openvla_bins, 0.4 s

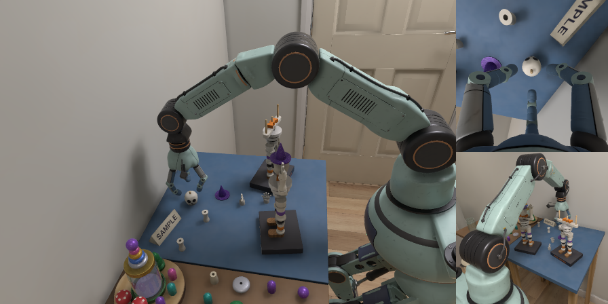R -124 105 1023, 8 80 59, -93 -15 33, 55, tips 0 -36 147, 31 18 147, -31 18 147. Base. Camera 1549, -8 -81 -59

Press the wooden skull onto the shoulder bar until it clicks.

130 150 144 128 127 127 99 128 128 128 128 128 128 128 128 128 128 128 128
